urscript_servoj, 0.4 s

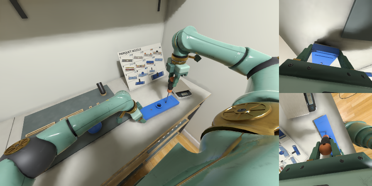R joints 44 88 -22 120 139 -128 7, 370 -434 209, 0 -2 -100, -94 34 -1, 31. L joints 79 -16 -93 66 97 -70 1, 400 -241 28, -7 -43 -90, 99 -15 0, 79. Torso joints 283. Base. Head -37 44. Camera 153 -49 521, 57 -43 -70, -60 -80 0
servoj([0.7742, 1.5283, -0.3907, 2.0965, 2.4336, -2.2408, 0.1249]) # right
rq_move(183) # right
servoj([1.3702, -0.2755, -1.6259, 1.1479, 1.7008, -1.2213, 0.0247]) # left
rq_move(71) # left
set_torso([0.283])
set_base([0.000, 0.000, 0.0000])
set_head([-0.6422, 0.7711])

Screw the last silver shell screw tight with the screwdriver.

servoj([0.8485, 1.5220, -0.4715, 2.0808, 2.4565, -2.2575, 1.0532]) # right
rq_move(204) # right
servoj([1.3679, -0.2814, -1.6268, 1.1365, 1.7037, -1.2238, 0.0190]) # left
rq_move(94) # left
set_base([0.000, 0.000, 0.0001])
